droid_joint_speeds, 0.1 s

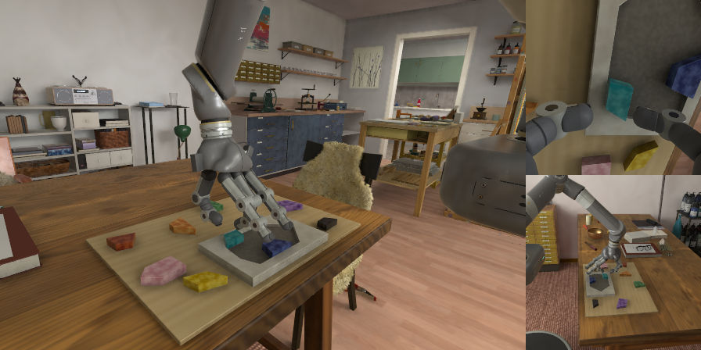R joints -68 57 -53 104 34 72 135, 486 247 816, -18 -4 -98, -96 -23 18, 38, tips 0 -32 157, 30 119 162, 0 30 160, -30 119 162. Torso joints 736. Camera 42 543 1070, 73 -63 -27, -64 -77 4

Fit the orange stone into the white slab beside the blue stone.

[0.18, -0.04, 0.23, -0.32, -0.29, -0.25, -0.87, 0.74, 0.000, 0.000, 0.000, 0.000, 0.000, 0.000, 0.000, 0.000, 0.000, 0.000, 0.000, 0.000, 0.000]
